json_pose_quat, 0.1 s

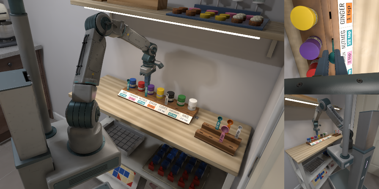R 535 222 965, 1 -1 -100, -92 -39 0, 10. Base. Camera -134 -684 1544, 50 71 -50, 84 -55 6
{"arm": {"position": [0.535, 0.222, 0.965], "rotation": [0.002, 0.835, -0.551, 0.006], "gripper": 0.010}, "base": [0.000, 0.000, 0.000]}

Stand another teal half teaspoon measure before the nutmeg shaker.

{"arm": {"position": [0.536, 0.221, 0.959], "rotation": [0.000, 0.838, -0.546, 0.004], "gripper": 0.000}}
